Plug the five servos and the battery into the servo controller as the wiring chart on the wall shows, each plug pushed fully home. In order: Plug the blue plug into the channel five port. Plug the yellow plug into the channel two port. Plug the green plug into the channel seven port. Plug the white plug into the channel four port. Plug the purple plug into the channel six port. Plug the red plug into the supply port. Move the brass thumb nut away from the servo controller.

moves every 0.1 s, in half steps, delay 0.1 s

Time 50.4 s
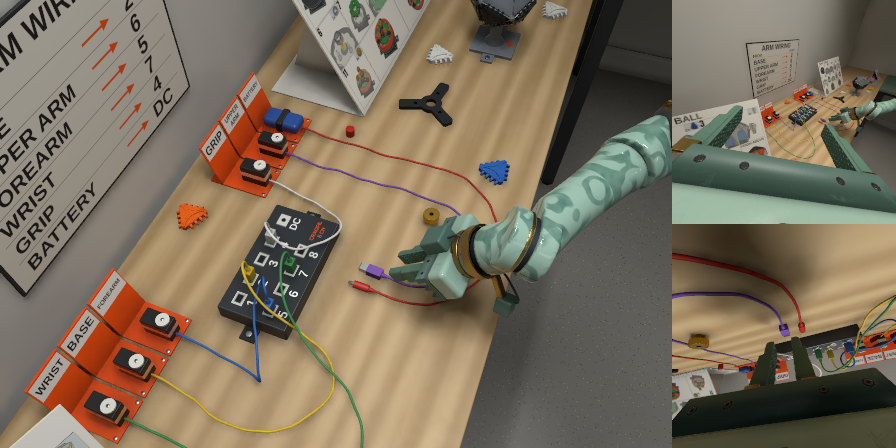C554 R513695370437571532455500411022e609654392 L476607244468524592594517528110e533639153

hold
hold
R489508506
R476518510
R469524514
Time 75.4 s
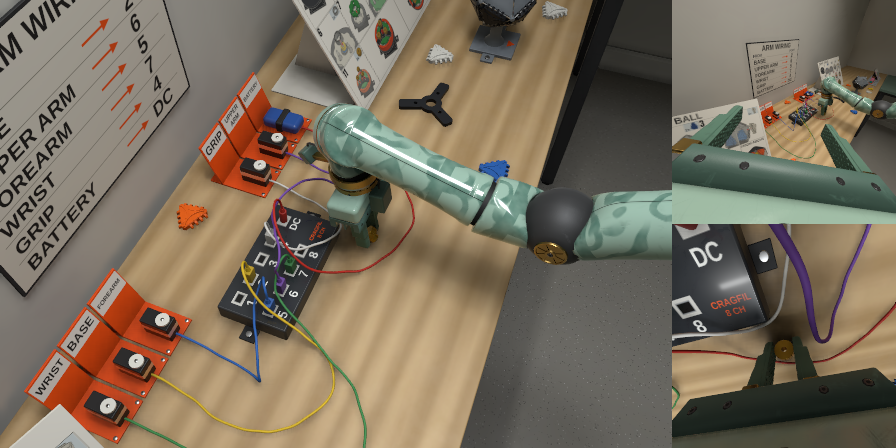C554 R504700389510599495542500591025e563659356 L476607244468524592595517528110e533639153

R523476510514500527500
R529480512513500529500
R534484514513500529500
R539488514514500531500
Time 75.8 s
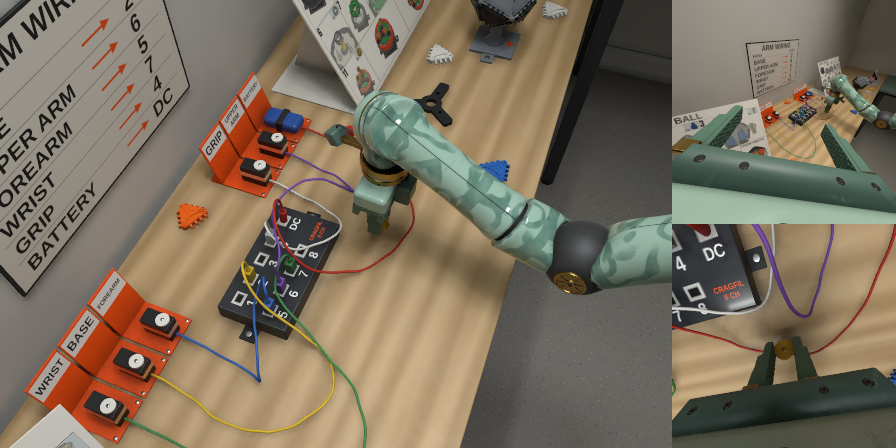C554 R509696391490599505542500591025e574671353 L476607244469524592595517528110e533639153

R539492514514500531500
R539496514514500531500
R538498512514500531500
R538502512514500531500
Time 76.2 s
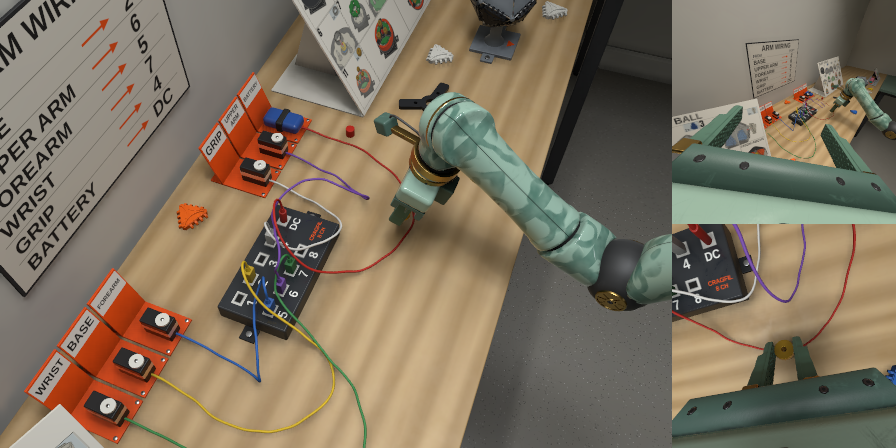C554 R516694394470594514542500591025e588679353 L476607244469524592595517528110e533639153

R536504513514500531500
R533508512515498533500
R527510509514498531500
R521512510514500531500
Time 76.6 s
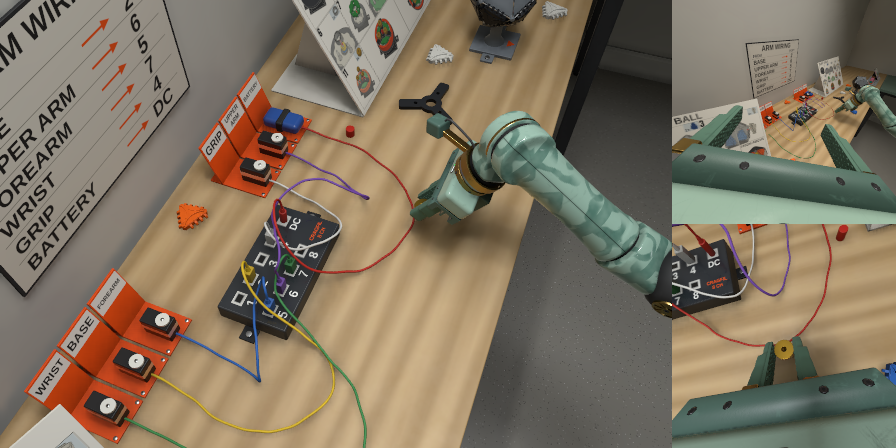C554 R525696397446581525542500591025e614686352 L476607244469524592595517528110e533639153

R515518508510500524500
R513524504506500512500
R510522502503500505500
hold
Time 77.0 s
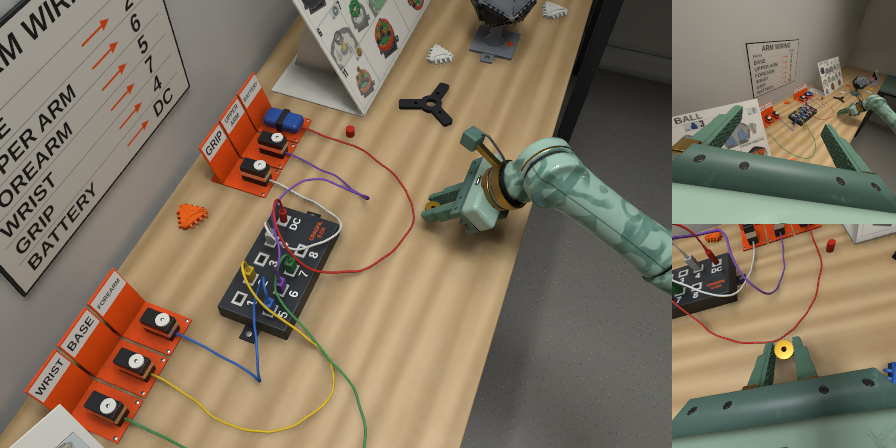C554 R528699398436571529542500591025e623686349 L476607244468524592595517528110e533639153

hold
hold
R499506498
R500510500
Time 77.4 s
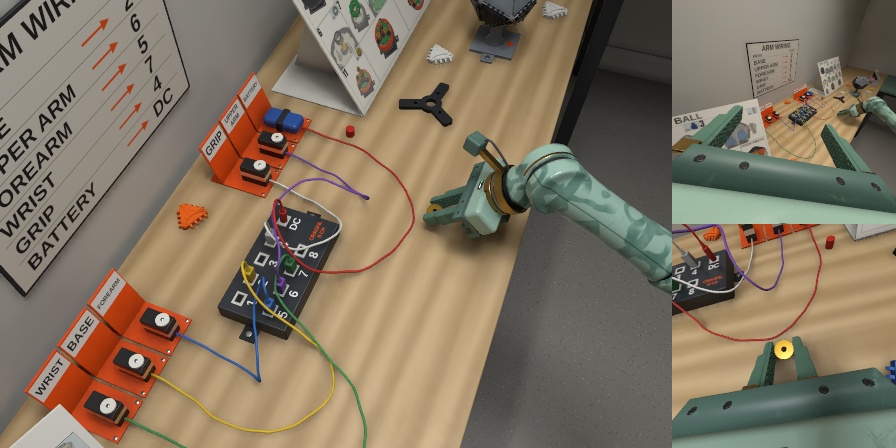C554 R528701398435570530542500591025e625687348 L476607244468524592594517528110e533639153

R500510500
R500508500
hold
R502502499
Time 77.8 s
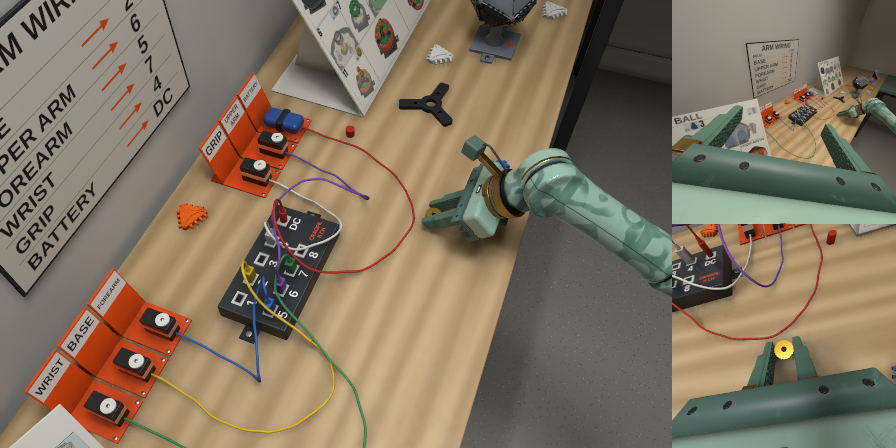C554 R528703398435570530542500591025e625687348 L476607244468524592594517528110e533639153

hold
hold
hold
R500498500500500500523
hold
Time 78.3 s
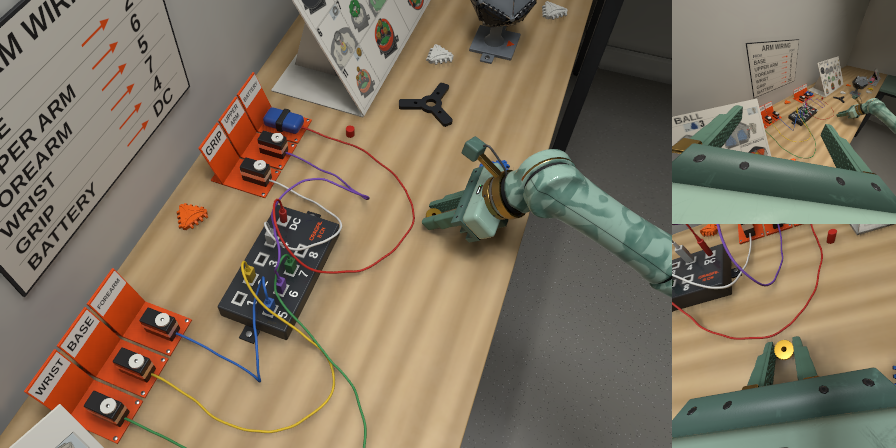C554 R528703398435570530542500591033e625687348 L476607244468524592594517528110e533639153

hold
hold
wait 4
R505488497
R513466495
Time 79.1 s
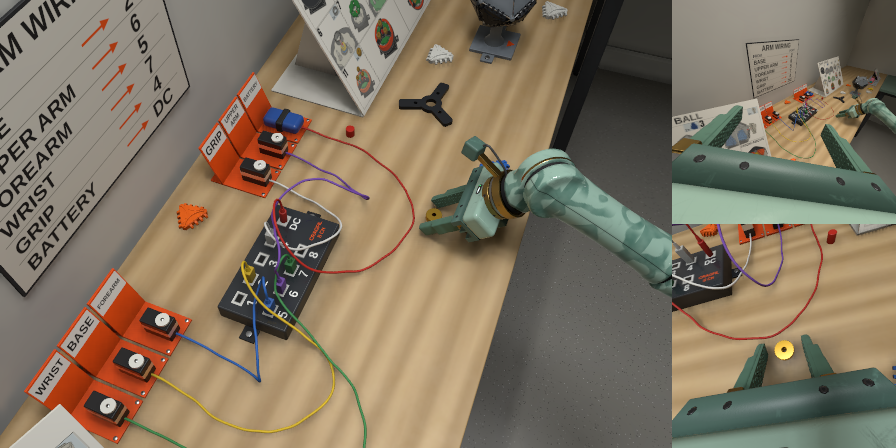C554 R529702398435570530542500591048e625687348 L476607244468524592594517528110e533639153

R519440493
R521418489
R522406491
R520402492
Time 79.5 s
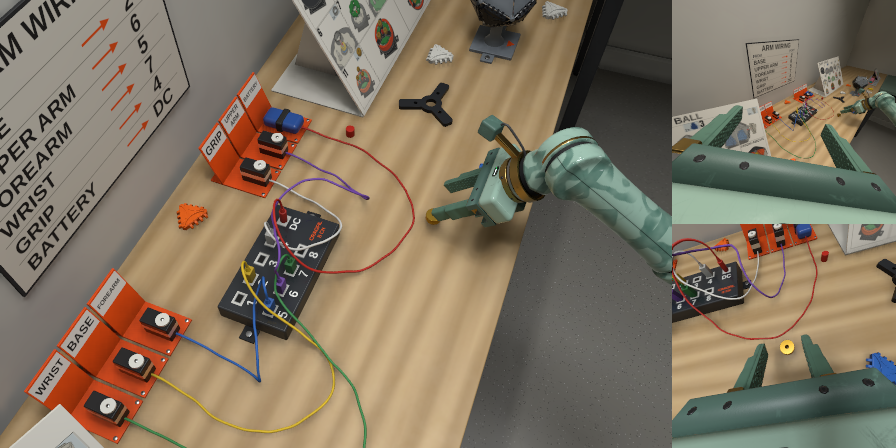C554 R533689396435570530542500591048e626686349 L476607244468524592594517528110e533639153

R515414494
R509436495
R504462498
R502484499
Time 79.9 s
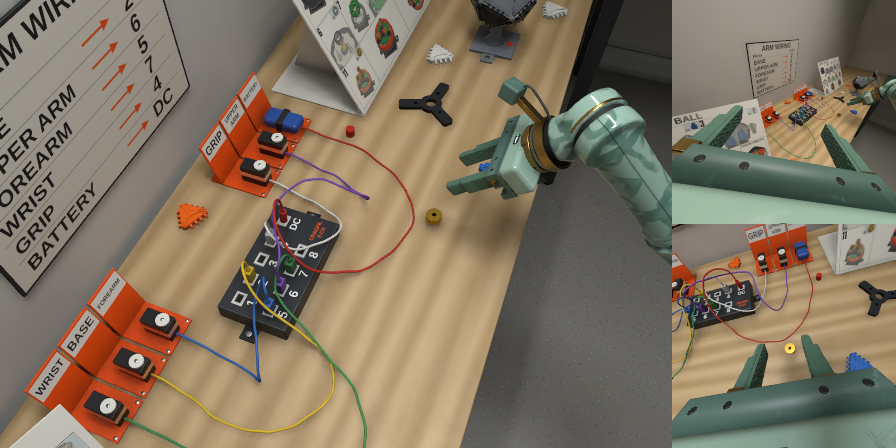C554 R536672395435570530542500591048e621683358 L476607244468524592594517528110e533639153

hold
hold
hold
hold
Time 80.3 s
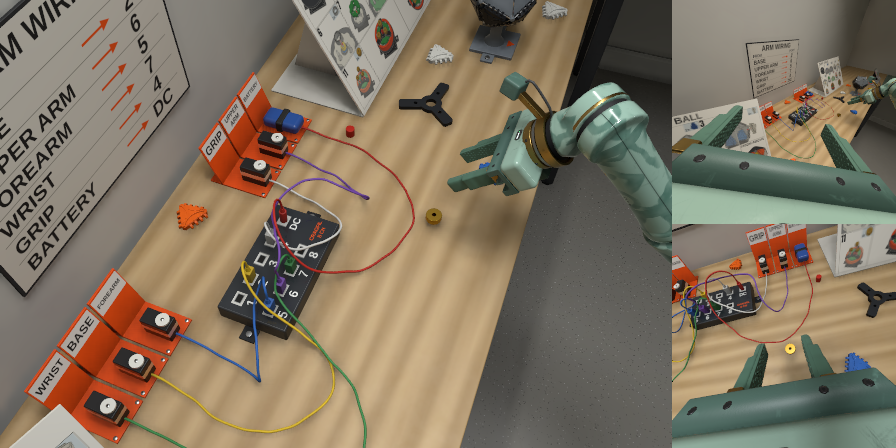C554 R536672395435570529542500591048e621683358 L476607244468524592594517528110e533639153

hold
hold
hold
hold
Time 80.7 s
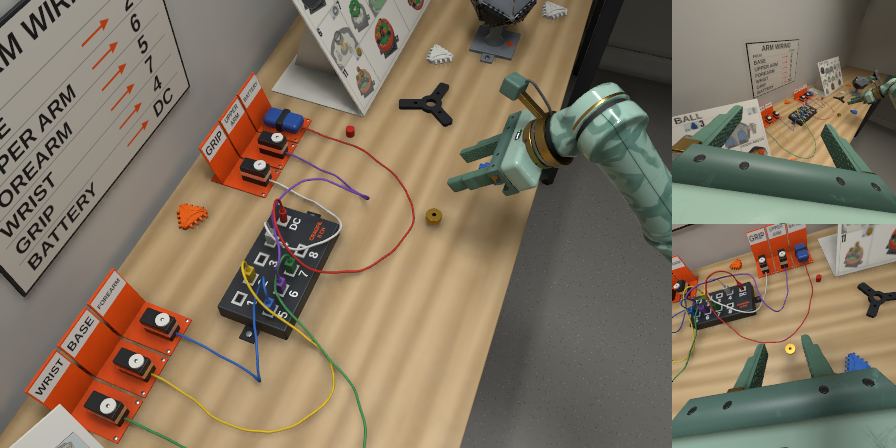C554 R536672395435570529542500591048e621683358 L476607244468524592594517528110e533639153

done
